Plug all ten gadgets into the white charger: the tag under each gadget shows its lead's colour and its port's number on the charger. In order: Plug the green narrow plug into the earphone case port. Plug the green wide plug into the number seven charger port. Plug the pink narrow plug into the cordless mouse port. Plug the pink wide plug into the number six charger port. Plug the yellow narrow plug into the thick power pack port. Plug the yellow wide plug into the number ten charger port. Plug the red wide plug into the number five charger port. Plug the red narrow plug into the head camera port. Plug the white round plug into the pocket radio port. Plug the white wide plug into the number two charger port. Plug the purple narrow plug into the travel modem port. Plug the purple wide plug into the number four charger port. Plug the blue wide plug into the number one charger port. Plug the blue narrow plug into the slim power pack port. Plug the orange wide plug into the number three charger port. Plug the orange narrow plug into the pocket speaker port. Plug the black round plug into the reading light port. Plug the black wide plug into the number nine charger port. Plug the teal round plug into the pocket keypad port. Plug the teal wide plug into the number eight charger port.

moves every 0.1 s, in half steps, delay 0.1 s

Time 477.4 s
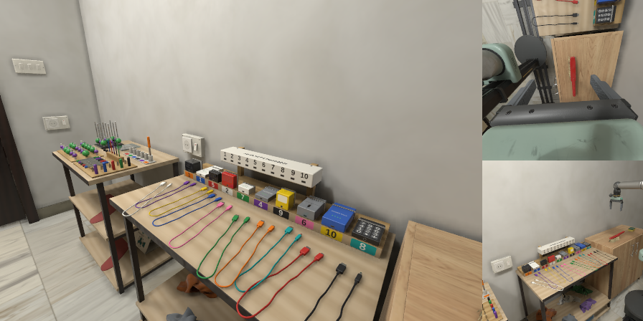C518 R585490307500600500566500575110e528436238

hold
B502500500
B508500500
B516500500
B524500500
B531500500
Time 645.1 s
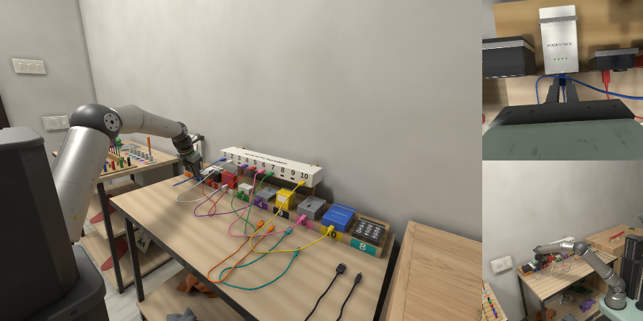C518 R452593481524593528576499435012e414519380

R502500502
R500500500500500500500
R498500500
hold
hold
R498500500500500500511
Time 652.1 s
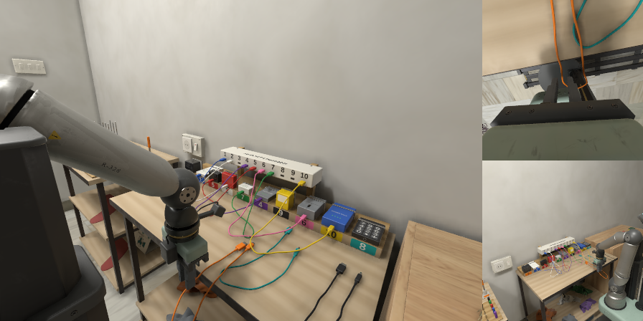C518 R471602344500600500569500427018e411495298

R500490500
R500470498
R512456511503500496511
R530454531508500491500
R549464551515500487500
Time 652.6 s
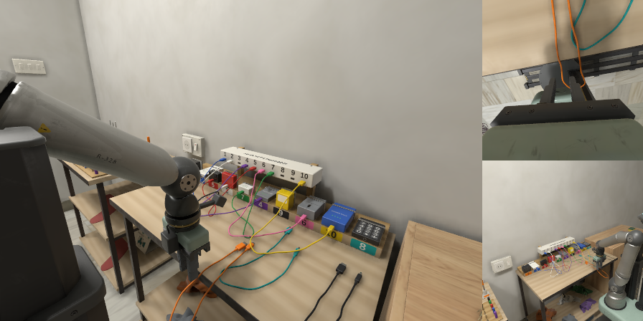C518 R475593347503600503569500427029e409495295

R564480566521500480500
R574492577521500476500
R576496577521498476500
R573504572521498480500
R561514562515500485500
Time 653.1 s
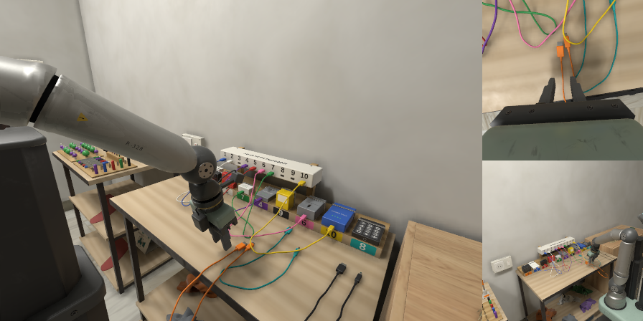C518 R494591367522595522569500428029e416493307

R546522546508500489500
R526526524505500495500
R510522510
hold
hold
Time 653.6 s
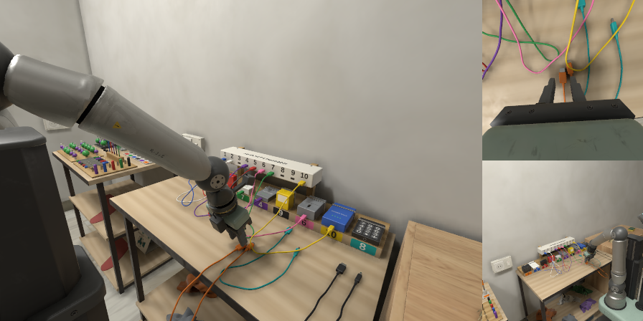C518 R501596373526593526569500428029e420493317

hold
hold
hold
R502508500490500508496
R502518502482500517500
R502526502485502515500
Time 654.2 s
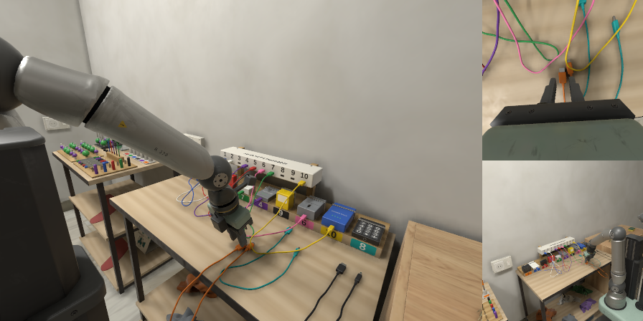C518 R501598374521596520569500428025e422494323

R502524500
R502516500498500502500
hold
hold
R498500500500500500475
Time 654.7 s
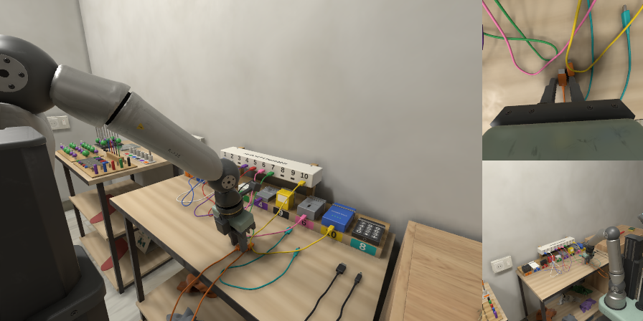C518 R501601374518597516569499428025e424495328

hold
R500500500
hold
R500496502
R499478506
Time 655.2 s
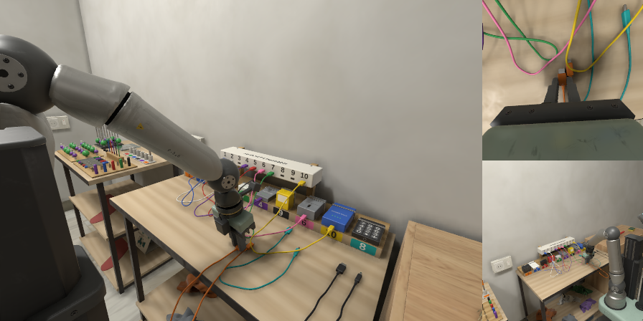C518 R501601374518597516569499428016e424495328

R498460512
R497454516
R497458514
R498474508
R500492502
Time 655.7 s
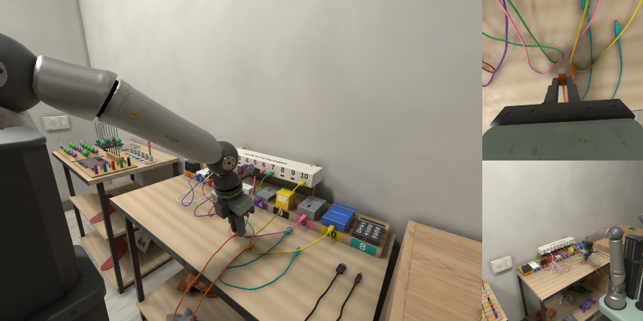C518 R500591377518597516569499427016e422494323

hold
hold
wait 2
R496492518
R495484536
R491476555500498500500
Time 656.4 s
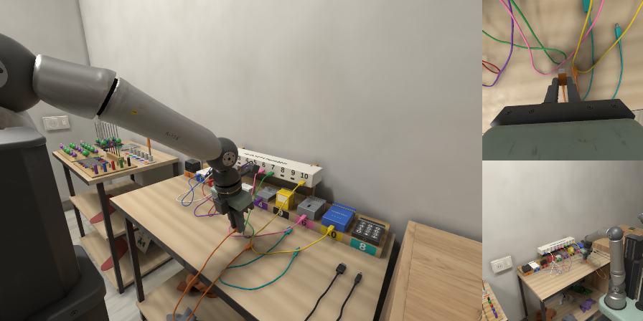C518 R500589381518597516569499427016e422494324

R490470569
R487464583500496500500
R485462591502496500500
R484464595502496500500
R484466595500494500500
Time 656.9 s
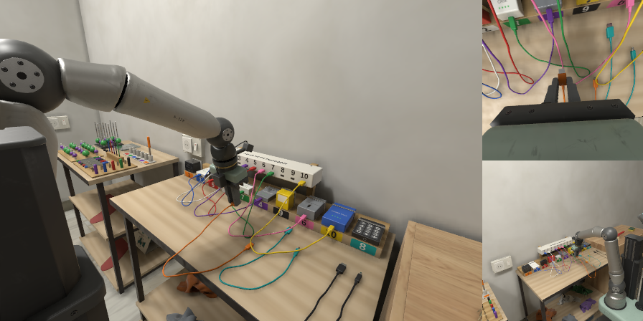C518 R496579404517597517571500430016e423496335

R484468595500494500500
R485468593502496500500
R486470595502496500500
R486472595502494498500
R486476597
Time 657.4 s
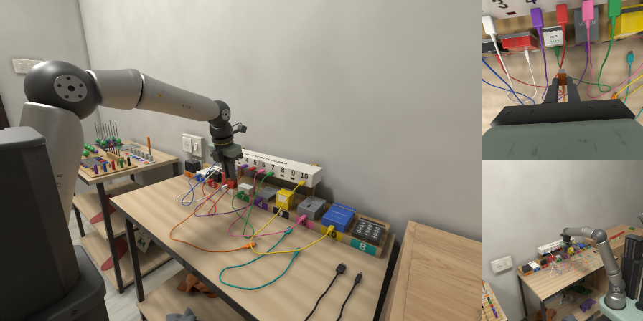C518 R492570430516597518575500434016e424501351

R489480594500496500500
R499492585
R508498569
R515502546
R515504528
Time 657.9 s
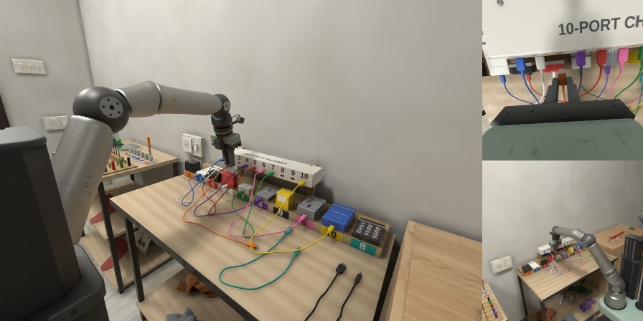C518 R492568451516597518576500435016e429511368

R510502512
hold
hold
hold
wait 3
R507502504
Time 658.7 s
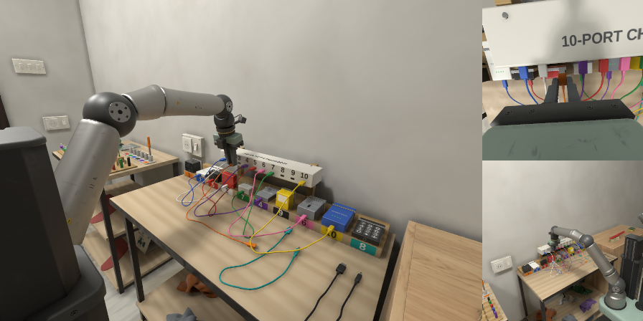C518 R493568453516597518576500435016e430512369

R513502507
R512502509
R510500510
R510500512
R510500510
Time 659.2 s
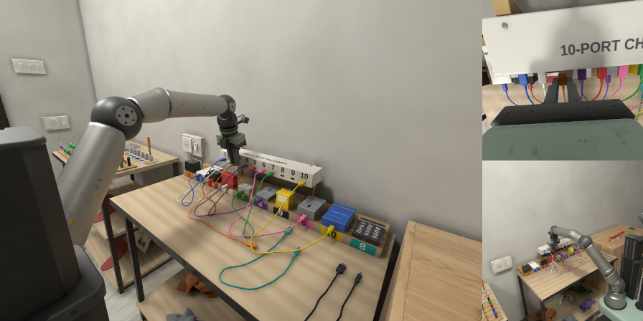C518 R496568455515597518576500435016e432515372

R512500513503500496500
R515500517505500495500
R516500520507500493500
R515500517509500494500
R513500515507500495500
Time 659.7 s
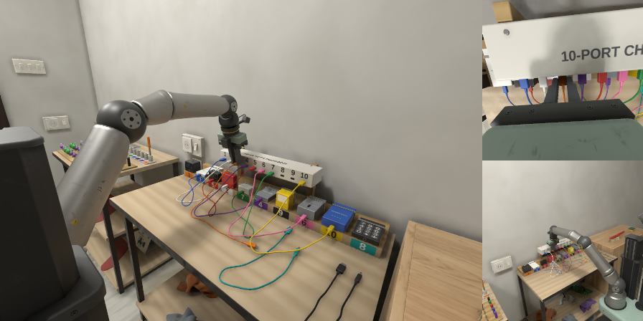C518 R497568456516597519576500435016e433517374

R513500515505500497500
R508500510503500496500
R505500505503500496500
R502500502502500498500
R500500498
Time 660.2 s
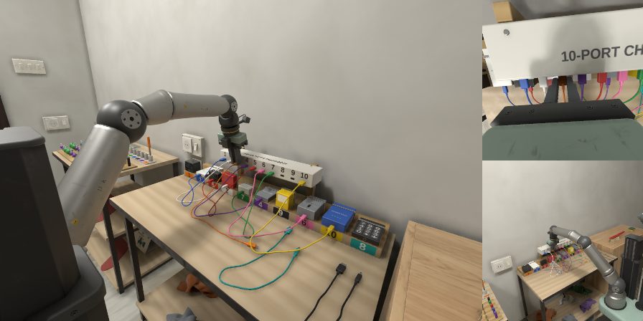C518 R497568456516597518576500435016e433516374

hold
hold
R500500498500500500511
hold
hold
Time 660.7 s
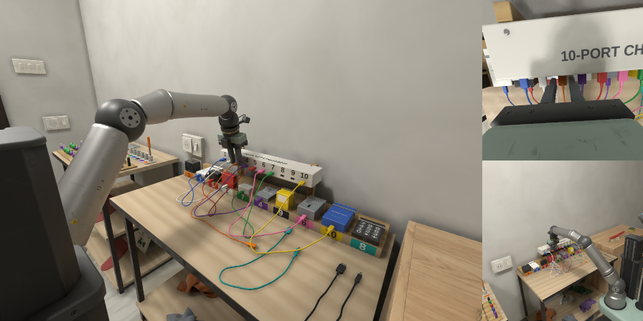C518 R497568456516597519576500435027e433516373

hold
R498498500
R493484493
R488468481
R481470455495500503500
R476484428493500507500
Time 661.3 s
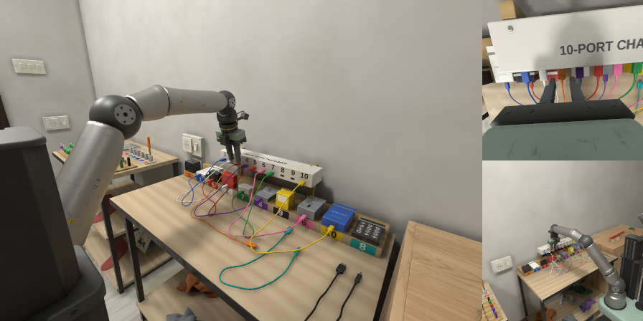C518 R494564451515597518576500435027e431512369

R483500407492500509500
R491514394490500510500
R494524392486500509500
R494526392486500509500
R493526394487500512500
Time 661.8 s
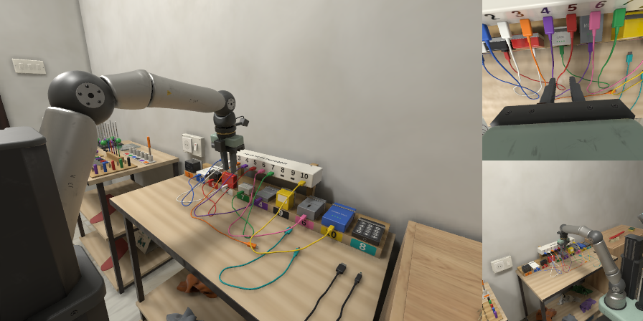C518 R491568422507599508576500435027e426502351

R495526395488500510473
R497526407490500508500
R496522422493500507500
R498516442
R498508463
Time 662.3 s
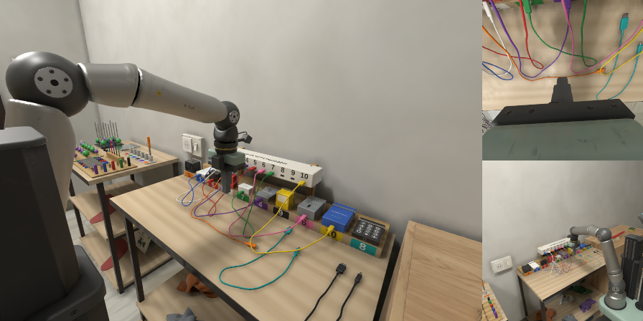C518 R490574399500600501576500435000e424497339

R499504484
hold
hold
R500500500
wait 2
R511510488
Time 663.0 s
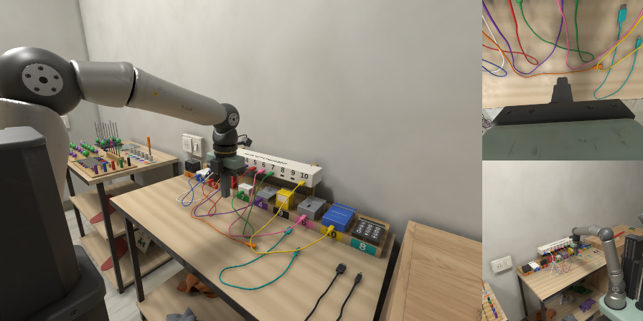C518 R490574397500600500576500435000e424497337

R521520476500502500510
R522520472501514496500
R519518475502526490513
R517514479502532488500
R515512485502534490506
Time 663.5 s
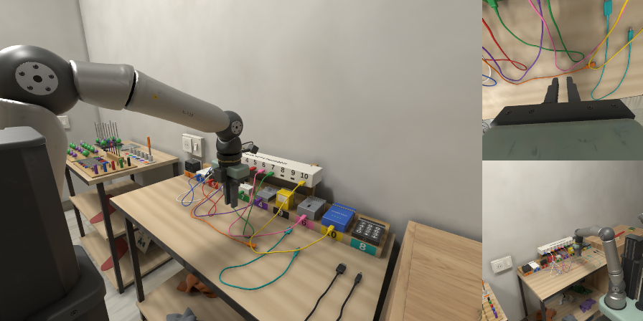C518 R495579390506600501564497423016e424496335

R513512486502536490500
R511512486502536488503
R511510486502534488500
R511510486502534490500
R511510486502534490500
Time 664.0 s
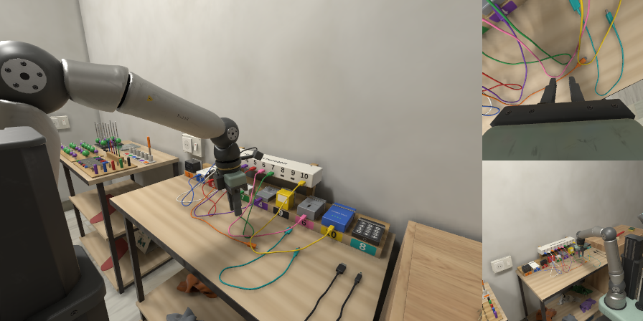C518 R499583386516599499534494406025e423495333

R511510488502534488500
R511510488502534488500
R511510486502534490500
R511510488502534490500
R511512488502536490500
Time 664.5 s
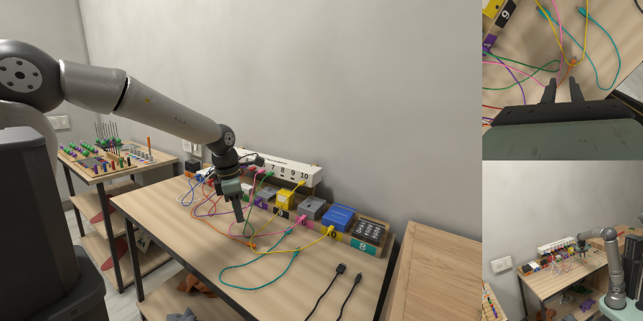C518 R502585383525597495501494400025e422495333

R511512486500536490500
R511512486500534488500
R511514486502534488500
R513516484502534490500e504502509
R515520485502530490500e507504514
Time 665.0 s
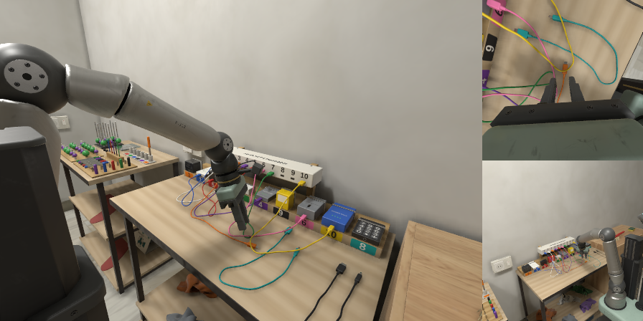C518 R505589379532594486467497406025e422496336

R516524483502526490500
R511526488501516494500
R510526492
R505516495
hold
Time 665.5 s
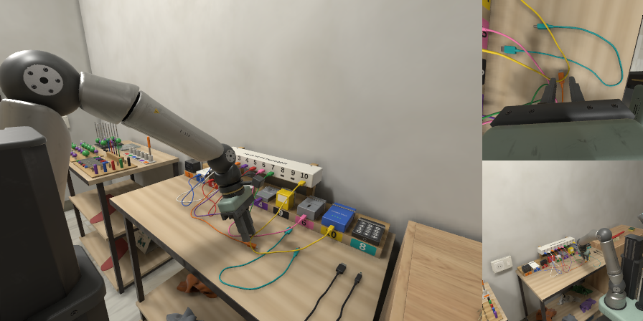C518 R508596376534593483455500411025e423497341

hold
hold
hold
hold
hold
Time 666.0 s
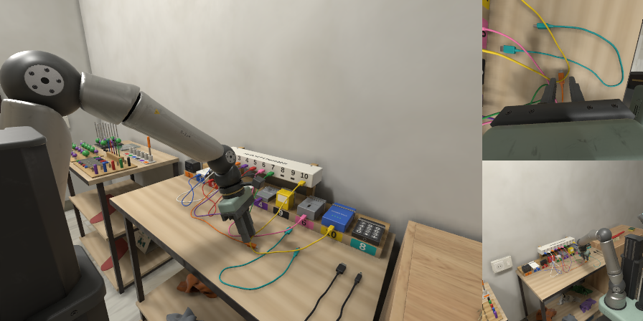C518 R508595376534593483455500410025e423497341

R493488505
R483478511502502502497
R467482522504504509500
R455490529509506516500
R453494529512508521500
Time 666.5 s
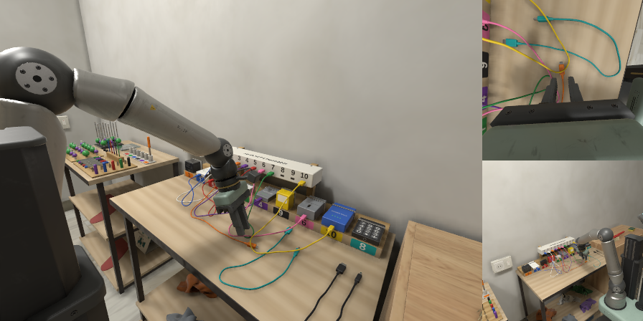C518 R501592380527595486453501412022e422496337

R454496527515510526500
R455500529515510528500
R455502529515510528497
R453506531512508523497
R455508528509506516500
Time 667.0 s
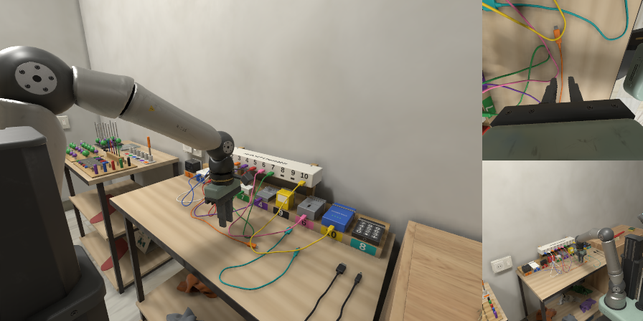C518 R488592388503600498445500416019e423496337

R470514518
R486516507502502502500
R495510503
hold
hold
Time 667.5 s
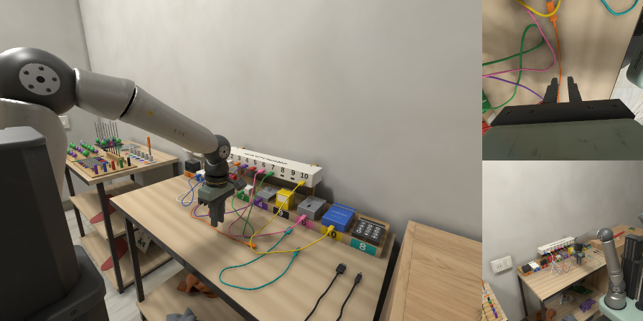C518 R484595391500600500443499418019e422497338

hold
R500500500
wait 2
R508520500500498500495
R515538499
R511540498
R504532499502500498500
R502520500
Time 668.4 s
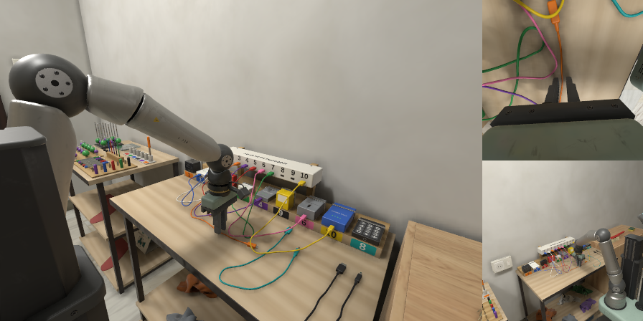C518 R486603391500600500444500417014e424498343

hold
hold
R500504500500500500486
hold
hold
hold
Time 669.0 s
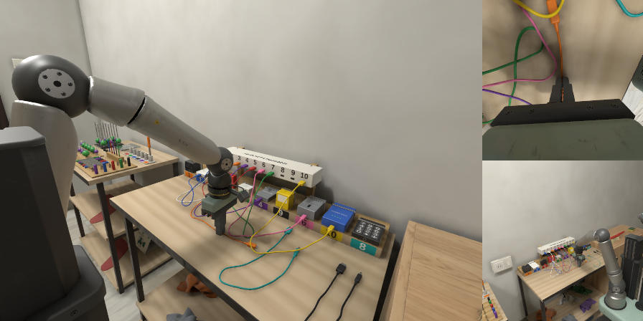C518 R486603391500600500444500417002e424498344

R495502505
R483496513
R464494525
R450494533
R443496537
R439498540
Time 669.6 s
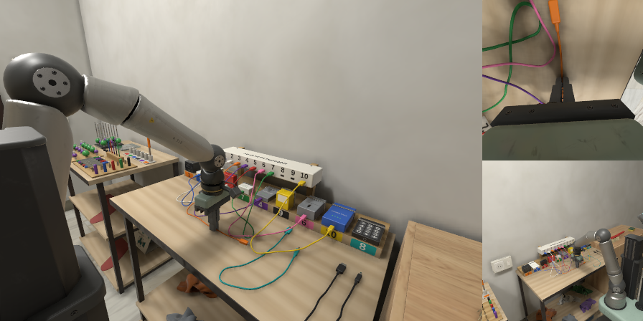C518 R478602396500600500444500417002e421498342

R439500540
R441500539
R450500535
R462500527
R476500517
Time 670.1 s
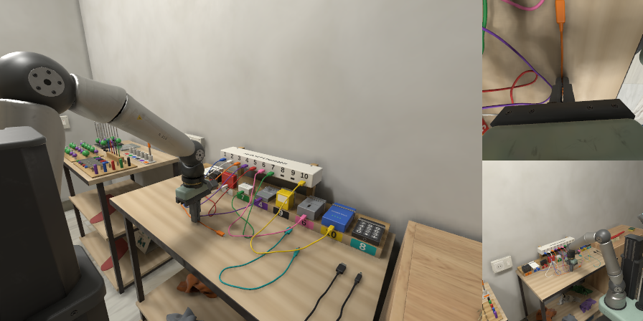C518 R462602407500600500444500417002e417498343

R491500506
hold
hold
hold
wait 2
R500500500500500500516
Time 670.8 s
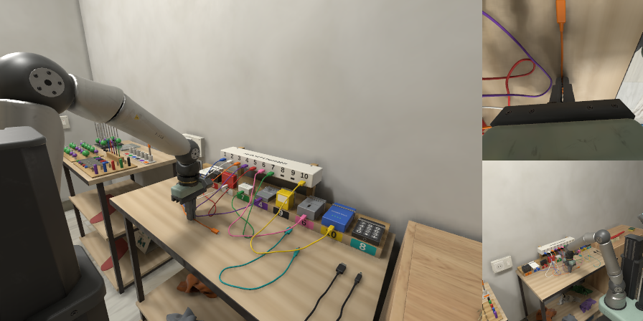C518 R460602408500600500444500417002e416498343

hold
hold
hold
R500496500
R500484500
R502468498498500498505
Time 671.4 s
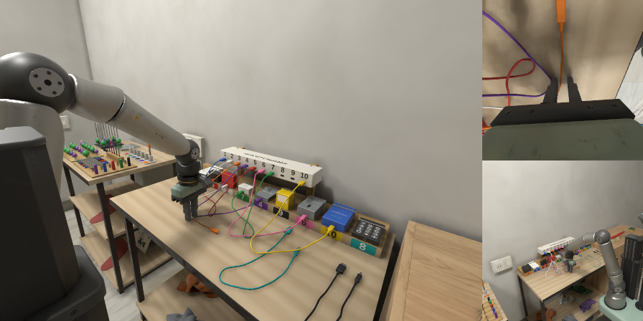C518 R460601408500600500444500417018e416497342

R512458490495502493500
R522456480491502486500
R537468469484504480500
R549484461481504476500
R554494458481504474500
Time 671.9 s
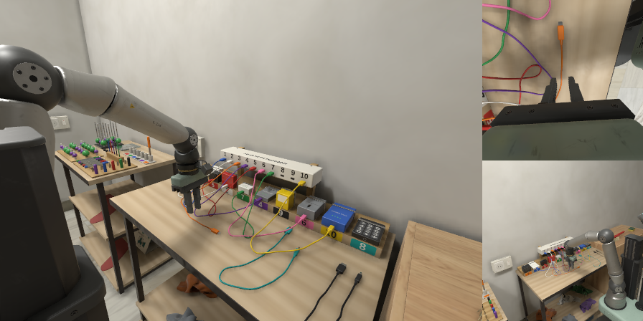C518 R467591403512599491442500418023e416496338

R552498456483504474503
R551508460486504481500
R542516466489502485500
R527522477
R512520490
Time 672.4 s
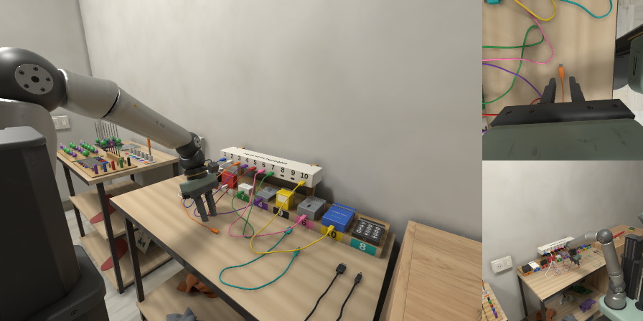C518 R480593392530593478440500420026e415497341

R505512497
hold
hold
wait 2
R504516501
R505532503
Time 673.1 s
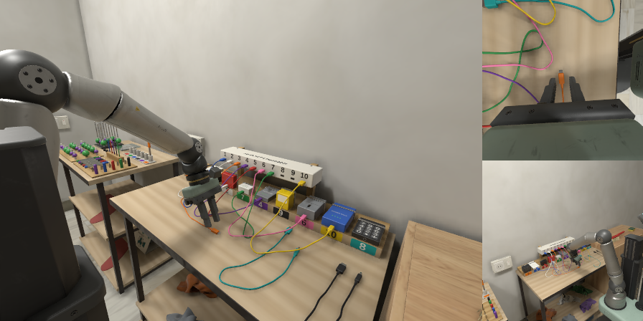C518 R481596391530593478440500420026e415497342

R504532503
R500526500
R500514500
R500504500
R500504500500500500474
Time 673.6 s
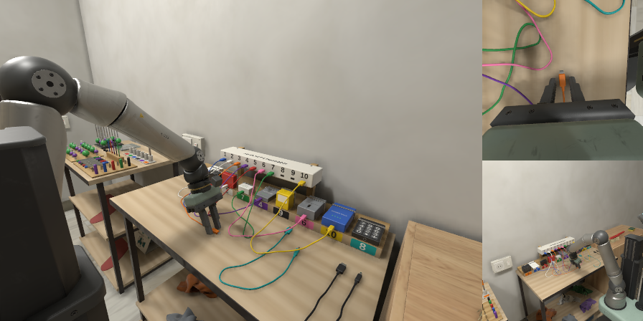C518 R481602392530593478440500420026e415499346

hold
hold
hold
R500494502
R495476505
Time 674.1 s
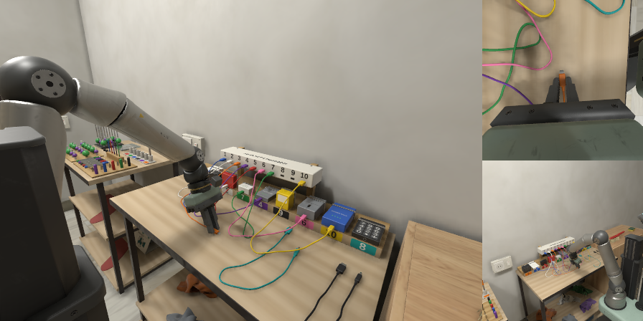C518 R481602392530593478440500420012e415499346

R477460512500494500500
R451458520500484500500
R428468530500478500500
R411478535498472500500
R406486542498468500500
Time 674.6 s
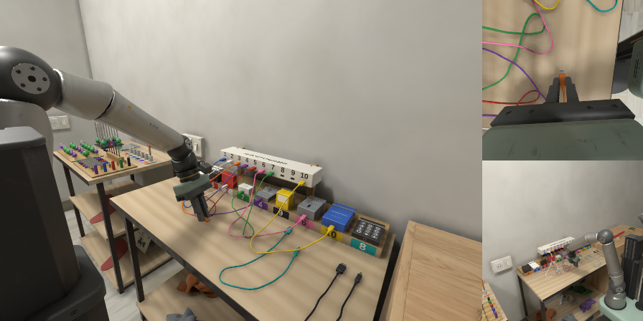C518 R469593397533593482451500413012e413496336

R408490548500466500500
R415490556500464500500
R422488561500464502500
R427490565500464502500
R433490566502464500500
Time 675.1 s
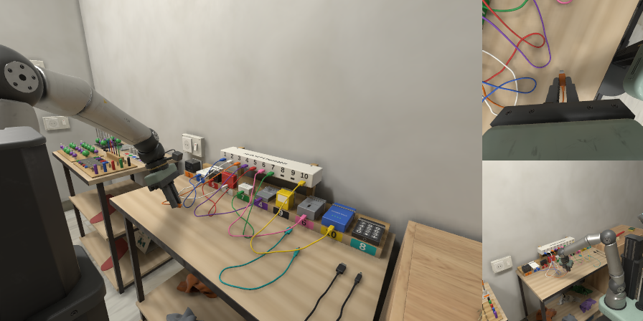C518 R445589412537593493483499401012e408496337

R437490569502464500500
R439490567500464500500
R445492570500462500500e489510532
R453494578500462500500
R470496584500464502500
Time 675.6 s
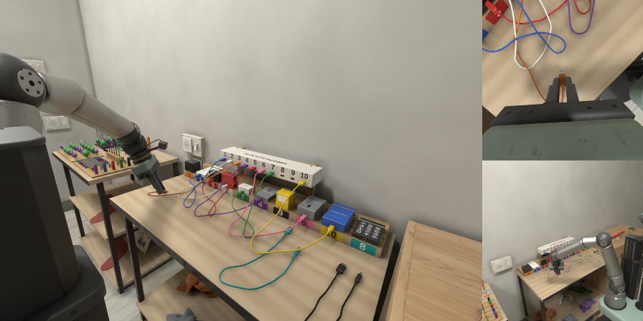C518 R428587432537592507519499402012e404499346

R486500589502464502500
R501502594502464500500
R508504600502464500500
R509506602500464500500
R509506604500464500500
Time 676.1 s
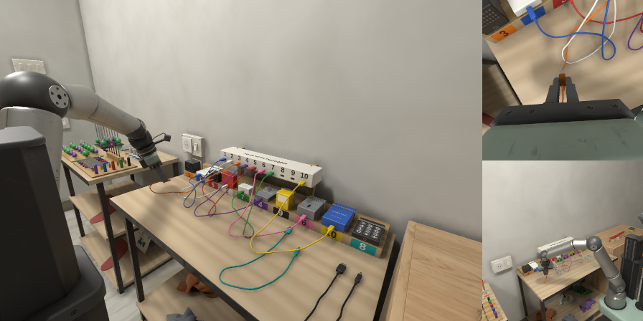C518 R426587458532593518551499414012e403507363

R509510606502466500500
R511512606502468500500
R513518595502474500500
R521524576502482500500
R524522554502490500500
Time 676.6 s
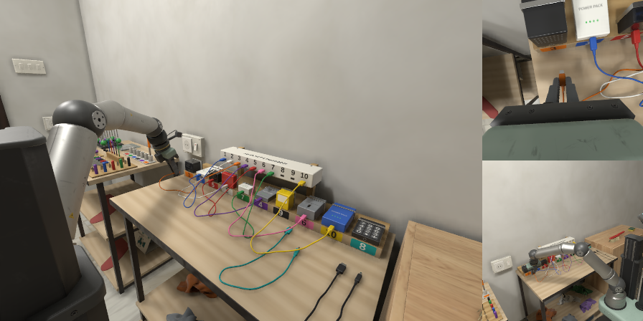C518 R429591485525593527574499432012e408522382

R523514535
R516504520
hold
hold
R500500500
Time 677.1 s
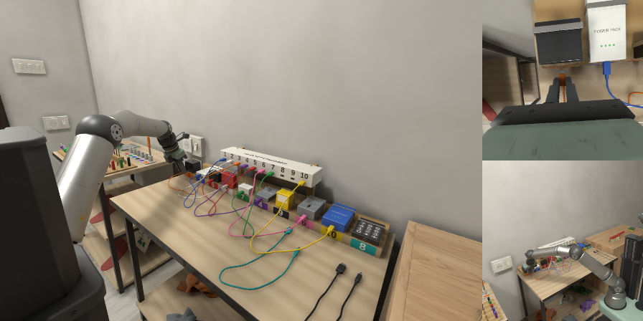C518 R433593492524593528576500435012e411526387

hold
hold
hold
hold
hold
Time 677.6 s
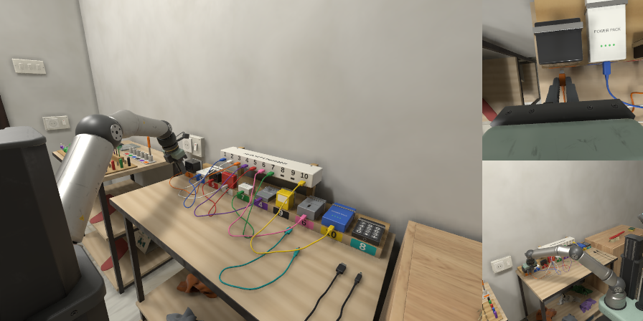C518 R433593492524593528576500434012e411526387

hold
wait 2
R504498503
R507498506
R511498508
R510500510
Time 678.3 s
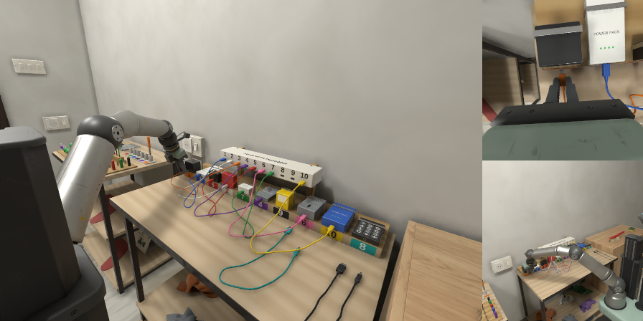C518 R435593493524593528576500434012e411527388

R508500510
R506500509
R510500512502500498500
R513500515505498497500
R516500520507498493500
